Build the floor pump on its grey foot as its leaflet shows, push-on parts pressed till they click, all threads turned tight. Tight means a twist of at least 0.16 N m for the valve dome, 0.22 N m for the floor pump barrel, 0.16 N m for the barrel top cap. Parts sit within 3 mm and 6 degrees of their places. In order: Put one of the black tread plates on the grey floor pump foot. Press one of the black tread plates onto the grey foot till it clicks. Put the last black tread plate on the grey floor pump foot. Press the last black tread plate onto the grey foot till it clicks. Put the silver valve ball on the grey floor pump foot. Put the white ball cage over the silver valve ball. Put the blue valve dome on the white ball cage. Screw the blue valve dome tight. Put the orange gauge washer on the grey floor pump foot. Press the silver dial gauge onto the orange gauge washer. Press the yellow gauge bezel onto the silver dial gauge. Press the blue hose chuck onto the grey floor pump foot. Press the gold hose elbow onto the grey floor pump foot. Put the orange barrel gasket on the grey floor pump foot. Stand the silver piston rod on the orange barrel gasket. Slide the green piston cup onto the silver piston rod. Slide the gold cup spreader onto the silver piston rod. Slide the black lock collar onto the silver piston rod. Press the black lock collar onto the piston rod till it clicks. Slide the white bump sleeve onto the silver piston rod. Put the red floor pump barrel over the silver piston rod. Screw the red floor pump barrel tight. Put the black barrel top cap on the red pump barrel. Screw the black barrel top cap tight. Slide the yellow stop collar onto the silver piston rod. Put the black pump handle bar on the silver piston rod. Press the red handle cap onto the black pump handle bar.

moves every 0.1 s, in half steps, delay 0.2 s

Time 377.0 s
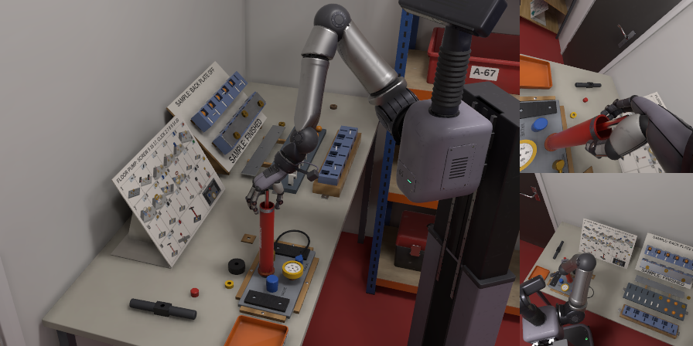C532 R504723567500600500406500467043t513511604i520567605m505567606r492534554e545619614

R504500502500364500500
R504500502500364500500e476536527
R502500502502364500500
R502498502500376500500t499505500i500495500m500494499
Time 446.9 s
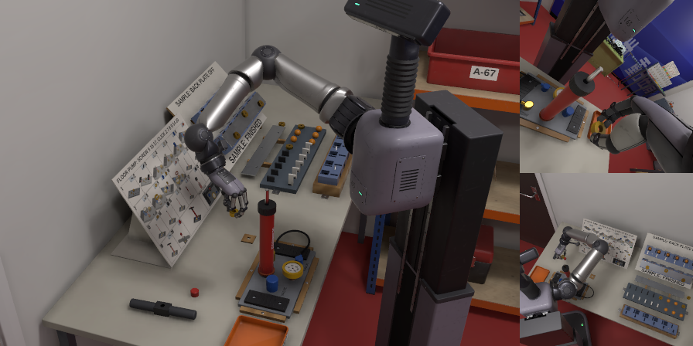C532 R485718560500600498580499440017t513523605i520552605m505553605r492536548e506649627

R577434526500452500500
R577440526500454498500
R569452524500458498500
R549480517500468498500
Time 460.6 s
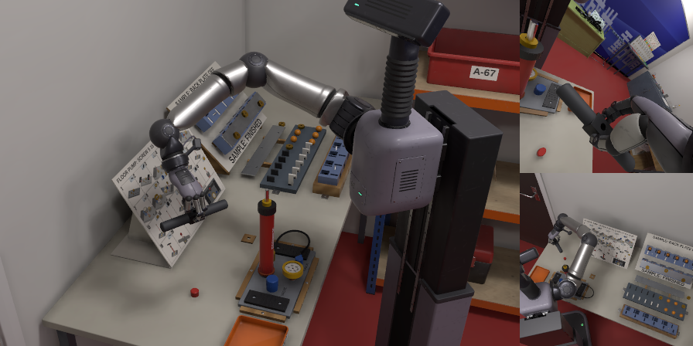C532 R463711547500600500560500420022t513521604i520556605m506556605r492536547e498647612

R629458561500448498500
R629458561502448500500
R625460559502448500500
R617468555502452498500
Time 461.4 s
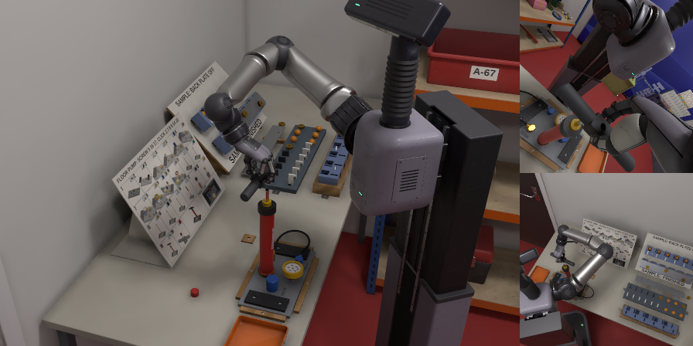C532 R501699565500600500593500462022t513521604i520556605m506556605r492536547e514646634

hold
hold
hold
hold
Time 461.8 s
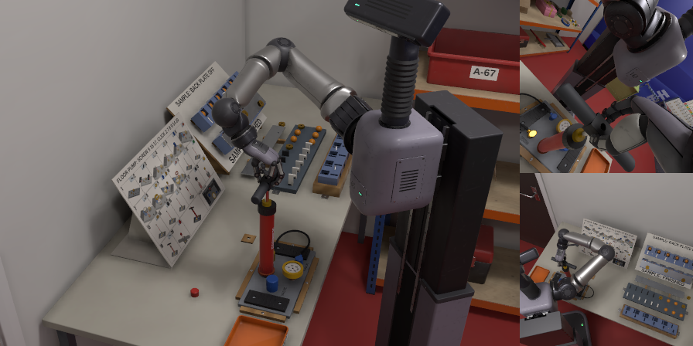C532 R504702567501600500594499467022t513521604i520556605m506556605r492536547e515647636

R500500498
R500502496
R500506496
R500510498
R502514498
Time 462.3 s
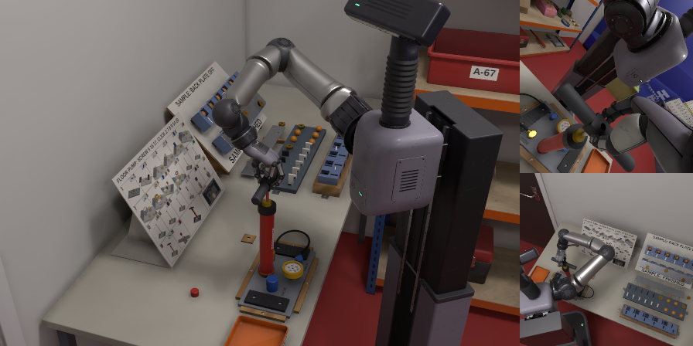C532 R505703567501600500594499467022t513521604i520556605m506556605r492536547e515647635

R502514498
R502510498
R500506498
hold
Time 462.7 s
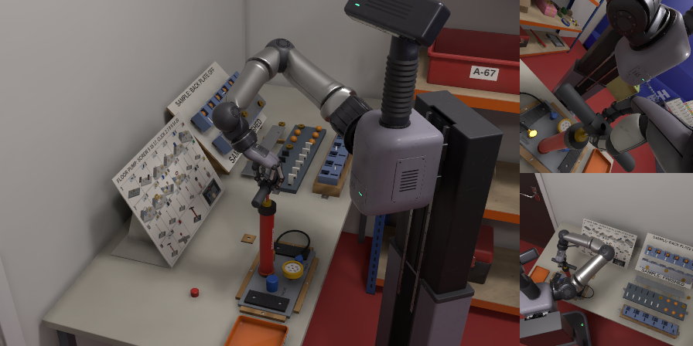C532 R505705567501600500594499467022t513521604i520556605m506556605r492536547e514648635

hold
R502500498
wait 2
R502500498502498500500
R502502498t502508499m499495498
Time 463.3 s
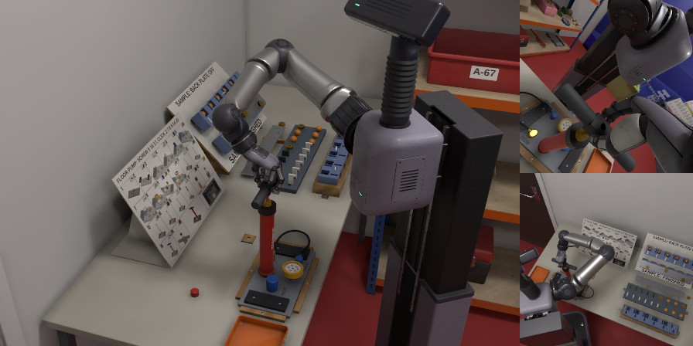C532 R504706567501600500594499467022t513521604i520556605m506556605r492536547e514648635

R500510498
R500518498
R500524498
R502528498
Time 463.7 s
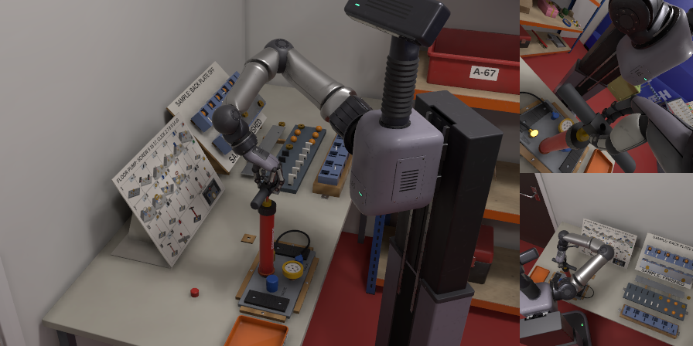C532 R505707567501600501595500468022t514521605i520556605m505555605r492536547e514648635

R502528498t500509498m500496499
R502526498
R502520498
hold
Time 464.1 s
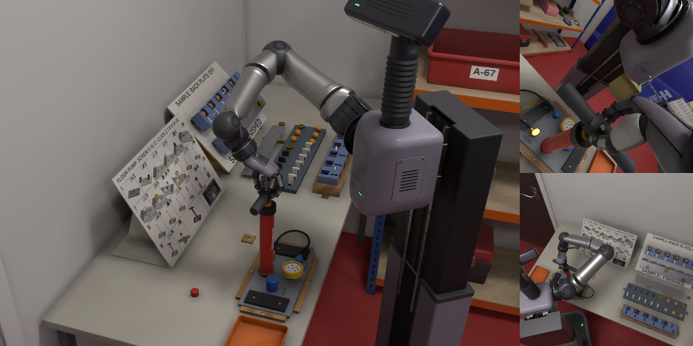C532 R504711567501600501595499468022t514521605i520556605m505555605r492536547e513649634

hold
hold
hold
R500500498t499507498m500497499
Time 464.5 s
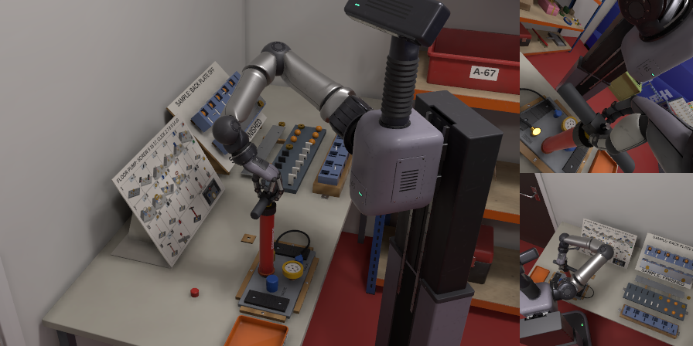C532 R505713567501600501595499468022t514521605i520556605m505555605r492536547e512650634

Rt500503499i500498499m500499499
Rt500499500i500501500m500501500
Rt501498500i500502500m500502500
Rt501497500i500503500m500503500
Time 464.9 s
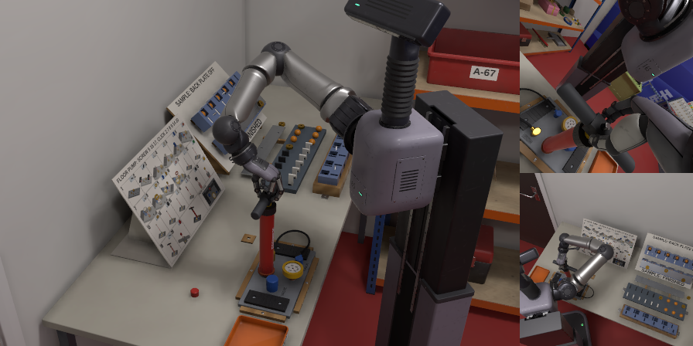C532 R504713567501600501595500468023t513520605i520556605m505556605r492536547e512650634

Rt500496500i500504500m500504500
Rt499492500i500509500m500509500r500499503
Rt499494500r500499504
Rr500499504
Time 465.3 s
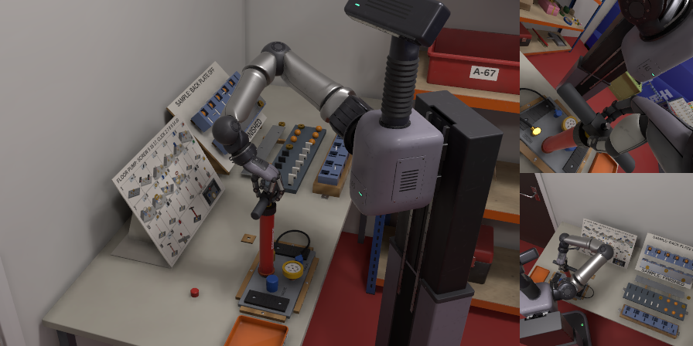C532 R504714567501600501595500468030t514517605i520560605m505560605r492536547e512650634

Rr500499505
R502498498
R502476498r500499503
R500450498t500498500i500502500m500502500
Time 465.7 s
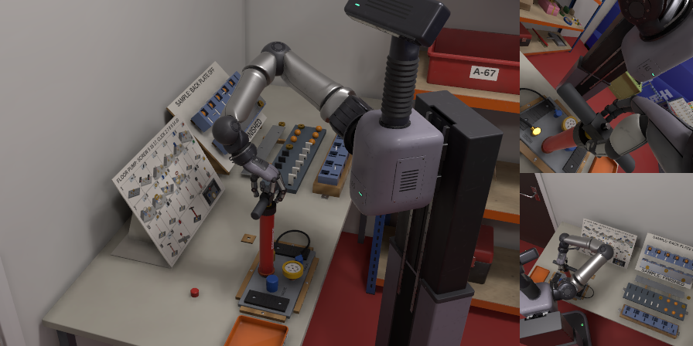C532 R504714567501600501595500468042t513512605i520567605m505566605r492534553e512650634

R473434488500508500500i500503500m500503500
R437436474500516500500
R400450462500524500500e467476452
R376466453500530500500e453482437
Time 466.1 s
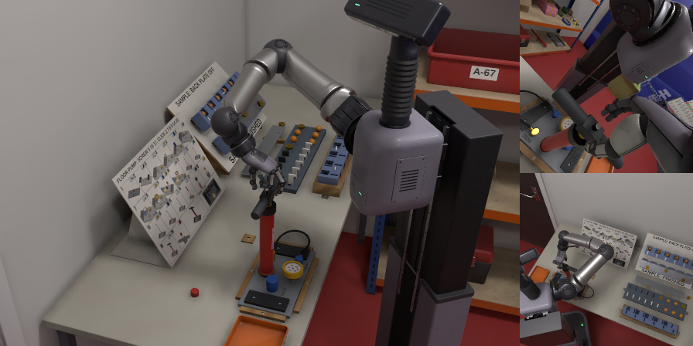C532 R502706566501600501594500466046t513510605i520569605m505568605r492533555e513648634

R363482450500532500500
R359494450500536502500
R363514450500538502500
R370540453500542502500
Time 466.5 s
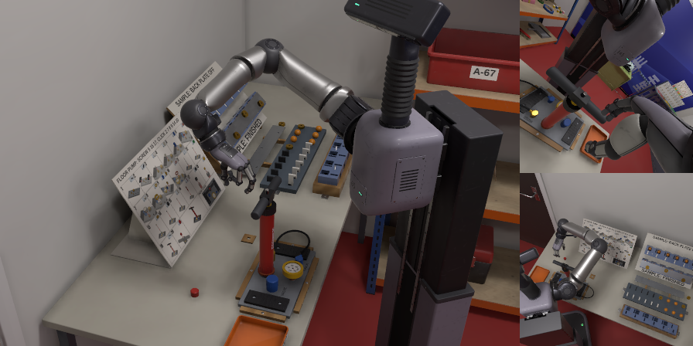C532 R486701560501600501589499454047t513510605i520570605m505569605r492533555e507644625

R392574460500544502500
R416606469500546504500
R445630481500544504500
R468644490500540504500
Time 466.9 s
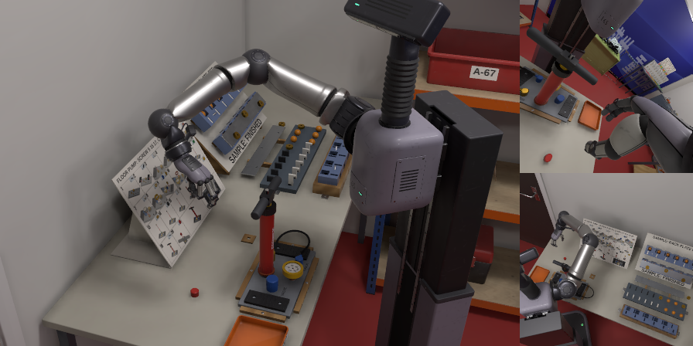C532 R465706553502600500577499436047t513510605i520570605m505569605r492533555e498647613

R486650495500538502500
R494654498500536502500
R496654498500536502500
R498654498500534502500
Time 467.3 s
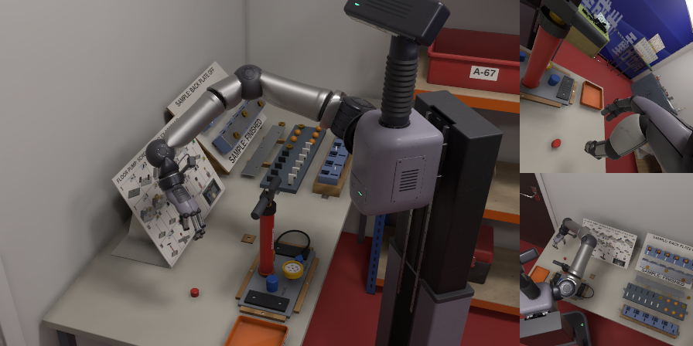C532 R457730551501600500558499419047t513510605i520570605m505569605r492533555e494656609

R498648498500534502500
R498636498500530502500
R500616500500522502500
R502594500
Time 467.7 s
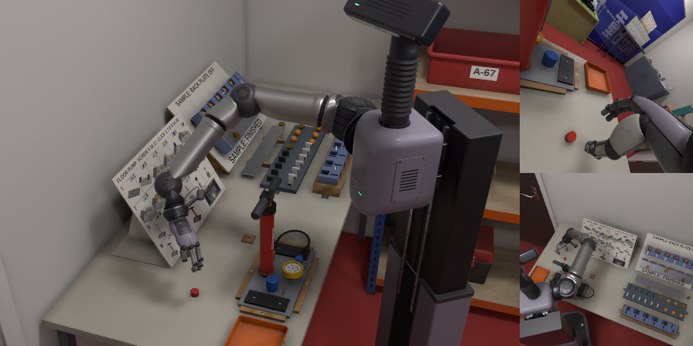C532 R456754550501600500542499409047t513510605i520570605m505569605r492533555e492668608

R502564500
R502536498
hold
hold
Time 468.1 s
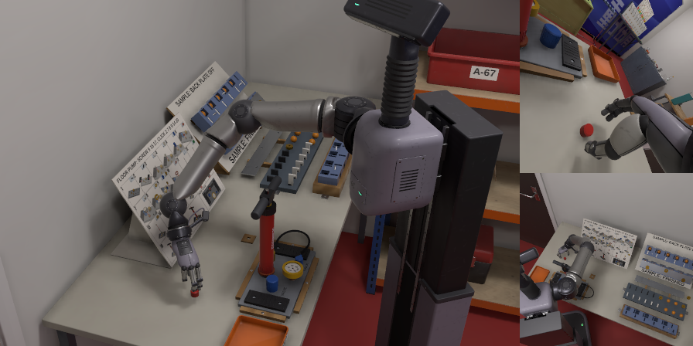C532 R456769550500600500535500406047t513510605i520570605m505569605r492533555e491678605

hold
hold
R504512498t500505500i500495500m500495500
R506526496
R506534496i500495500
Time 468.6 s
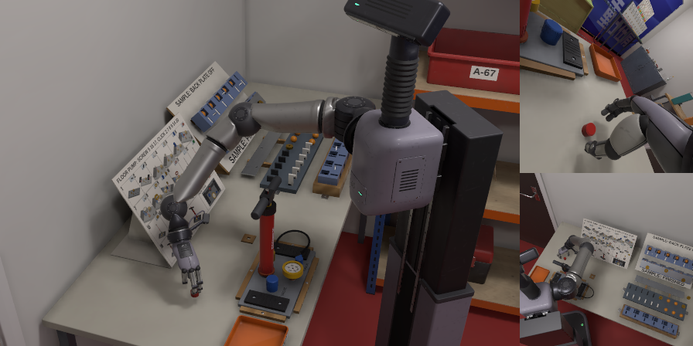C532 R456770550500600500535500406047t513510605i520570605m505569605r492533555e491679604

R504534498t500504500i500498500
R504526498t499501500i500499500m500499500
R502516498t500504500i500498500m500497500
Rt500499500i500499500m500499500
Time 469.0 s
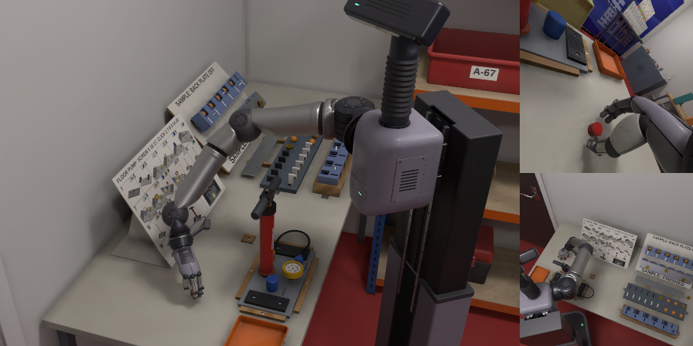C532 R457775550500600500535500406036t513515605i520564605m505564605r492533555e491683603

Rt500499500
hold
Rt500505500i500496500m500496500
Ri500495500m500495500
Rt500505500i500495500m500495500
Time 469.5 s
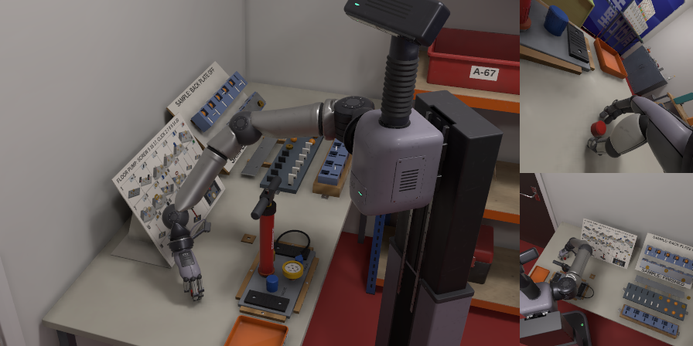C532 R457777550500600500535500406035t513515605i520563605m505563605r492533555e491685602

Rt500505500i500495500m500495500
Rt500505500i500495500m500495500
Rt500505500i500495500m500495500
Rt500505500i500495500m500495500
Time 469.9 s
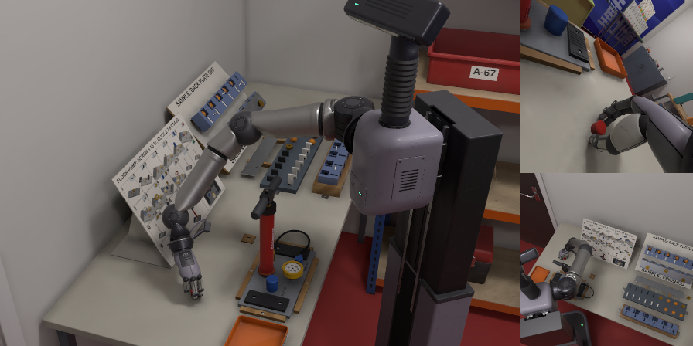C532 R457777550500600500535500406023t513521605i520557605m505557605r492533555e491685602

Rt500501500i500494500m500497500
Rt500505498i499498499m500498499
Rt500510497i499497498m500497498r500501498
R502498500t501511496r500500497
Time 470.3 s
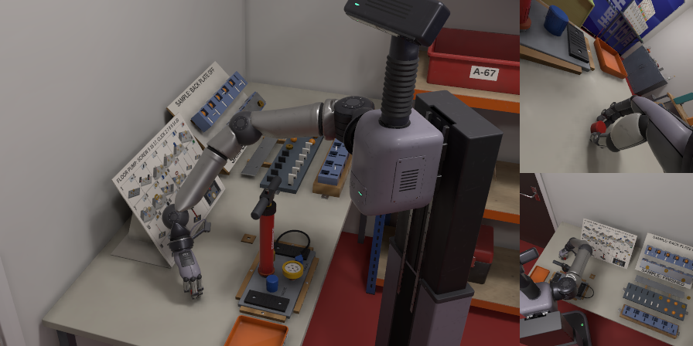C532 R457777550500600500535500406016t513524605i520552606m505553606r492533555e491685602

R502492500t501510498i499496499m500496499
R502484498i499495499m500495498r500500498
R502474498t501508498r500500498
R502466498r500500498e501478516
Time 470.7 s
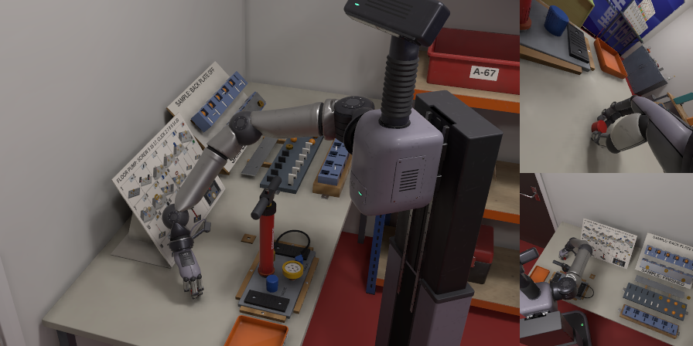C532 R457777550500600500535500406014t513526604i520553605m505553605r492534553e491684602

R502458500e501474520
R502454498r500500498
R502462498
R502474498
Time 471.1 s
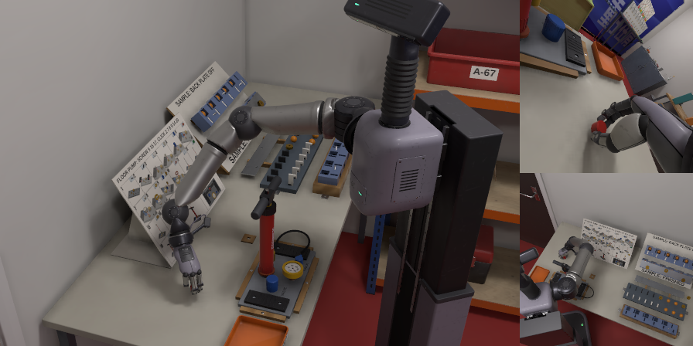C532 R457772550500600500535500406014t513525604i520553605m505553605r492534550e491681604

Rr500501499
hold
hold
Rr500501499
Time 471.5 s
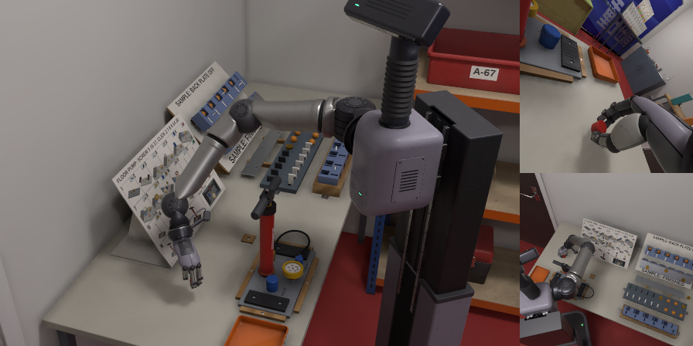C532 R457768550500600500535500406014t513525604i520553605m505553605r492534549e491678606

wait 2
R510474503500492500500
R520448505500482500500
R530412510500470500500
R539388512500462500500
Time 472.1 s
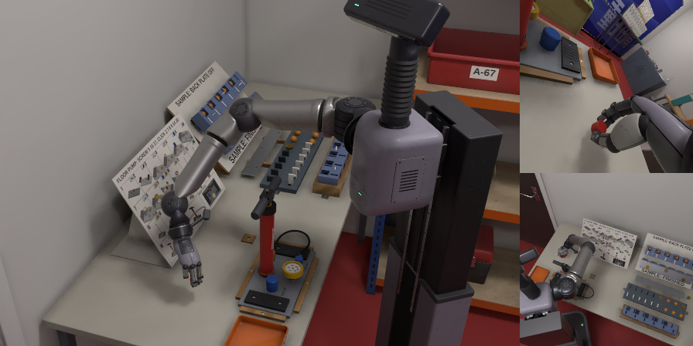C532 R457766550500600500537500407014t513525604i520553605m505553605r492535547e491677606

R545370515500456498500
R549364517500452498500
R551360517498450498500
R555360519498448498500
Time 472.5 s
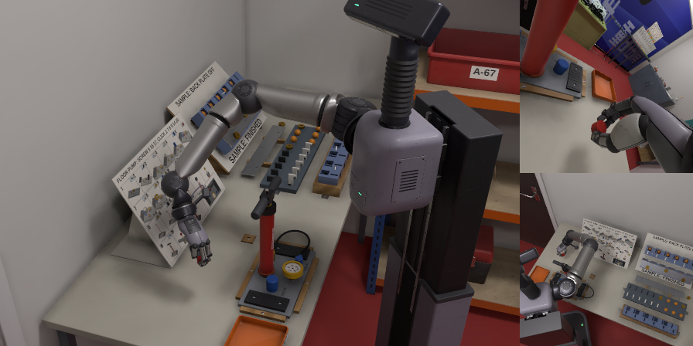C532 R463749552500600499555499416014t513525604i520553605m505553605r492535547e493667611

R563364522498448498500
R573370526500448498500
R585380529500448498500e540454544
R596390533500448498500
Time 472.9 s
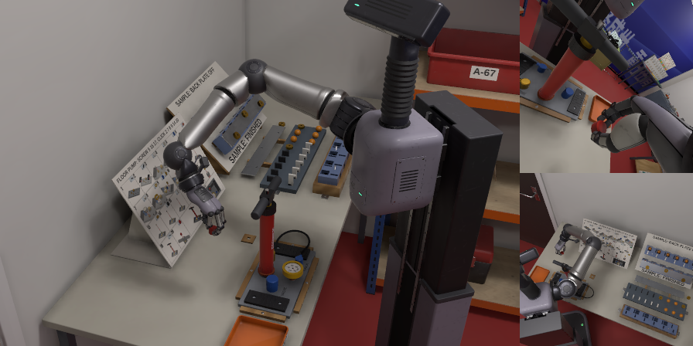C532 R472727555501600498576498435014t513525604i520553605m505553605r492535547e497655616

R606402538500448496500
R614412540500448496500
R612420540500450496500
R606434536500456498500
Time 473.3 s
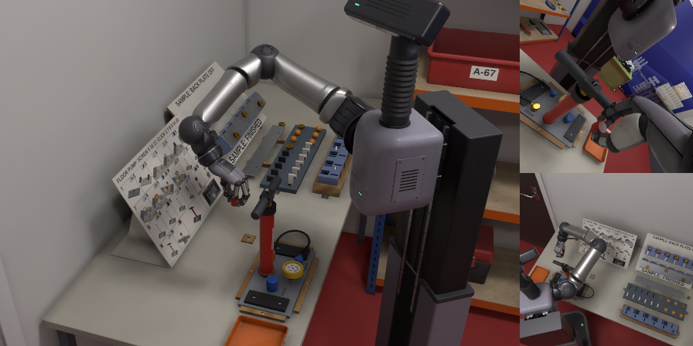C532 R487710561502600498591497458014t513525604i520553605m505553605r492535547e504648624

R581468529500466498500
R553502517500478498500
R528518510
R512516503
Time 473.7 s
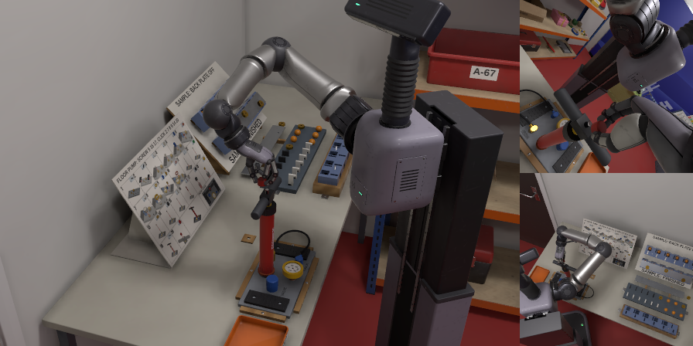C532 R501701566503600498598497478014t513525604i520553605m505553605r492535547e511645631

hold
hold
hold
hold
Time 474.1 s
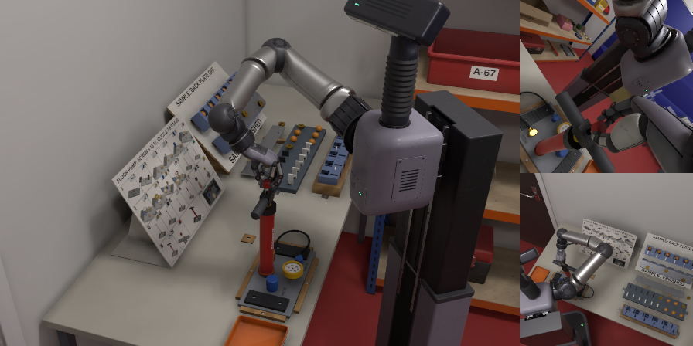C532 R504704567504600498598496483014t513525604i520553605m505553605r492535547e512646632

R502500496500500498500
R500502496
R500510496
R500516496
R502520498
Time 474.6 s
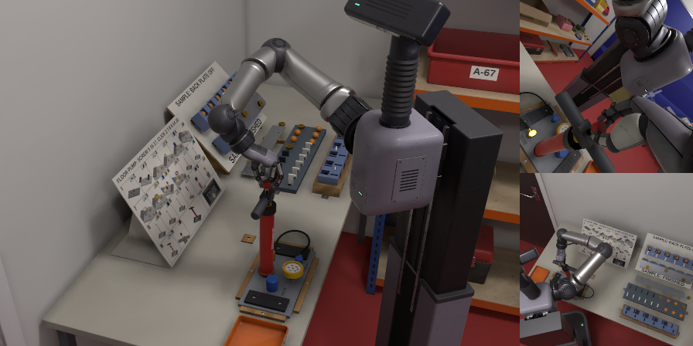C532 R504704567505600498598495483014t513525604i520553605m505553605r492535547e512646632

R502520498
R502516498
R502512498
hold
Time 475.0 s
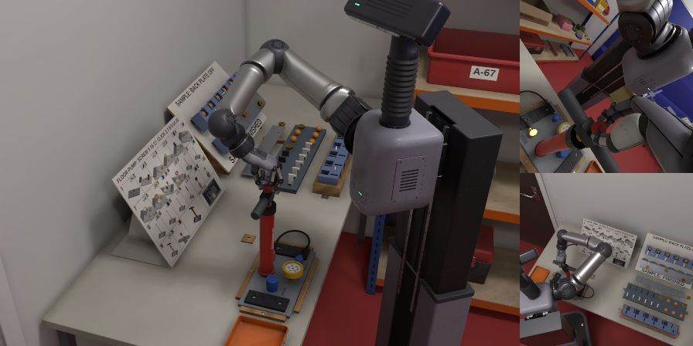C532 R504707567505600498598495483014t513525604i520553605m505553605r492535547e511647632

hold
hold
Rt500511497i499494498
Rt501519494i499490497m500492497
R500504498t502525490i498487495m500489495
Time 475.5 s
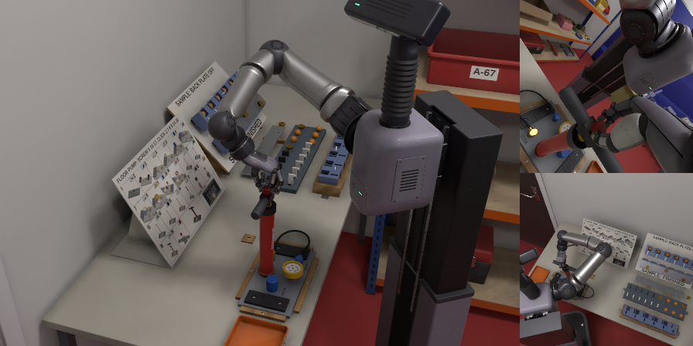C532 R504708567505600498598495483014t513525604i520553605m505553605r492535547e511648632

R502506498m500488495
R502510498r499501500
R502512498m499488495
R500516498
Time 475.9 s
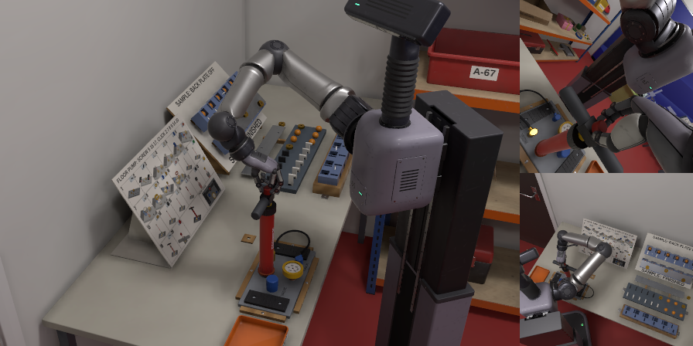C532 R504709567505600498598495483012t512527604i520552605m506552605r492536547e510648632

R500516498
R500516498
R500518498
hold
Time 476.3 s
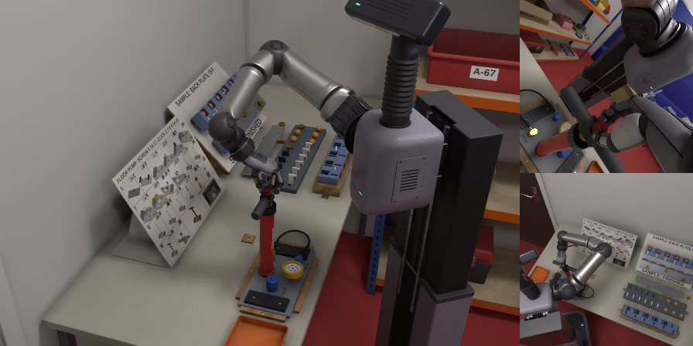C532 R504709567505600498598495483012t512527604i520551605m505552605r491536547e510648631

hold
R500510498
R500502498
R500500498
R500498498
hold
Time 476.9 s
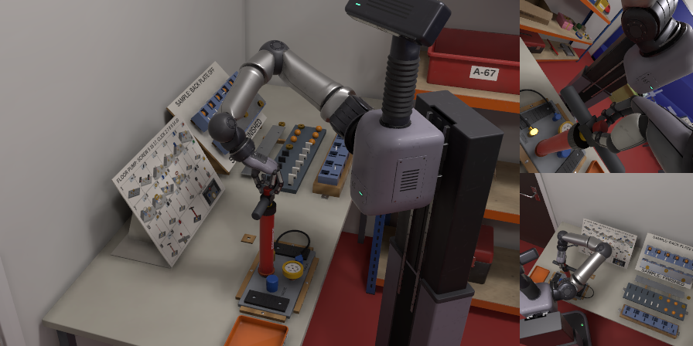C532 R504709567505600498598495483012t512526604i520551605m505552605r491536547e510648631

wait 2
Rt502513496i499494498m500494497
Rt500500499i500499500m500499500
Rt500499500i500501500m500502500
Rt500498500i500503500m500503500
Rt500497500i500504500m500504500
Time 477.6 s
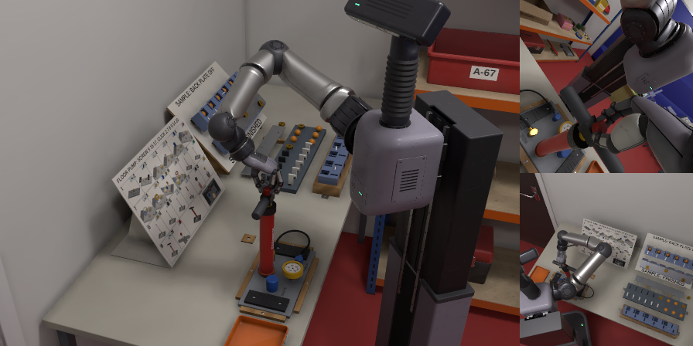C532 R504709567505600498598495483015t512525604i520552605m505552605r491536547e510648631

Rt500492500i500509500m500508500r500499502
Rt501491500i500509500m500509500r500498505
Rt501494500r501498506
Rr501499505
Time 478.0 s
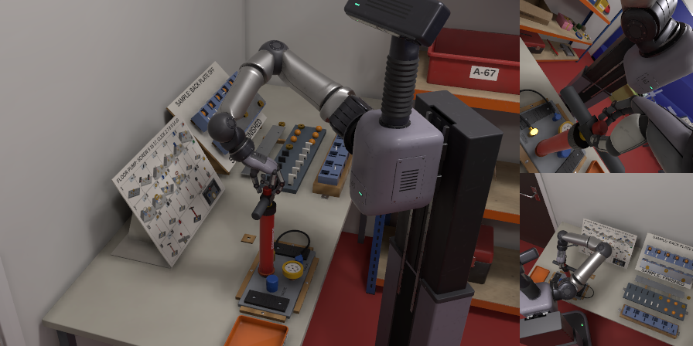C532 R504709567505600498598495483027t512519604i521559605m505559605r491536549e510648631

Rm501501500
R502484498r500500502
R502460498
R506434496
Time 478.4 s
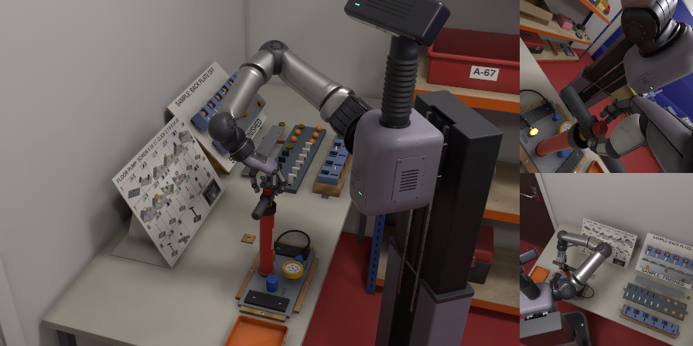C532 R504709567505600498598495483036t513515604i521563605m505564605r492534554e510648631

R518418495
R540418492
R569430488
R585444485
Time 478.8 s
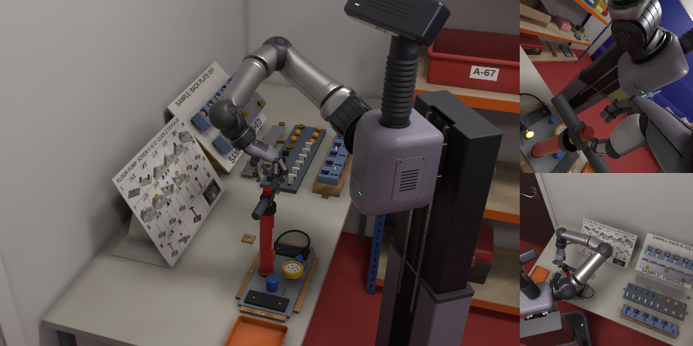C532 R505701567505600498598495483036t513515604i521564605m506564605r492534555e512645632

R587458485
R569472488
R543484490
hold
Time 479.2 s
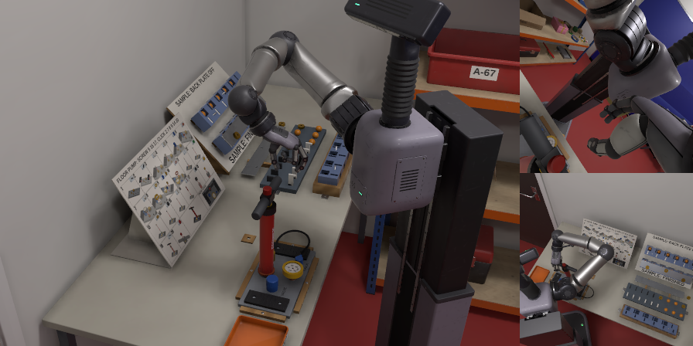C532 R516691565504600498598496483036t513515604i521564605m506564605r492534555e517642634

hold
hold
R502500498
hold
hold
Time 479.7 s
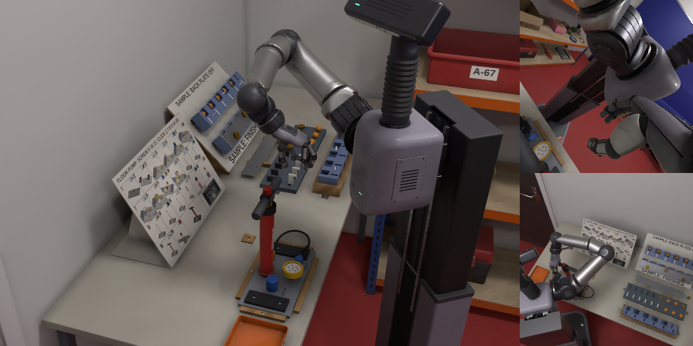C532 R522689564505600498598495483036t513515604i521564605m506564605r492534555e518642635

hold
hold
R500498498502500500500
hold
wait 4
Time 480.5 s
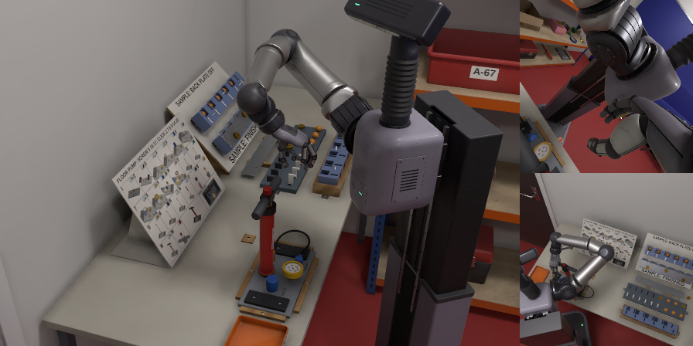C532 R522689564505600499598495483036t513515604i521564605m506564605r492534555e518641635

hold
hold
hold
hold
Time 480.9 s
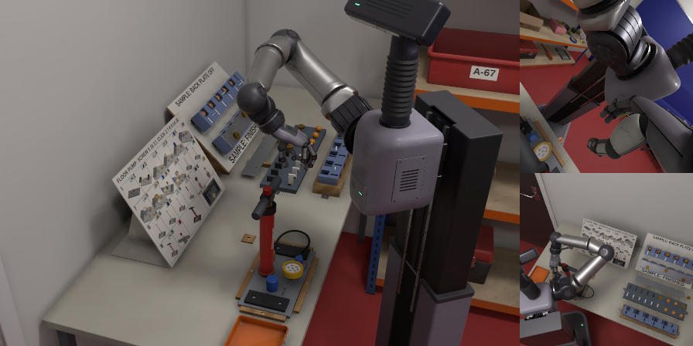C532 R522689564505600499598495483036t513515604i521564605m506564605r492534555e518641635

done
